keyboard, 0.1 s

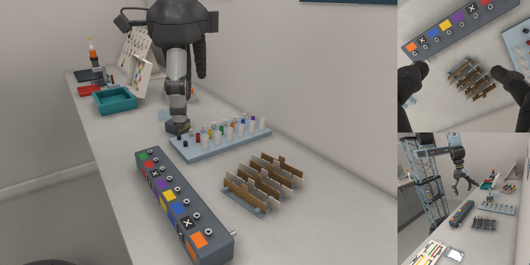R -34 181 439, 0 100 2, 5 -2 100, 89, tips 0 -63 176, 30 124 157, 0 49 178, -30 124 157. Base. Camera 434, -1 50 87, 100 2 0

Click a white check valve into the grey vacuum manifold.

> d2 f8 w22 e3 x19 thumb 0 2 0 middle 0 -4 0
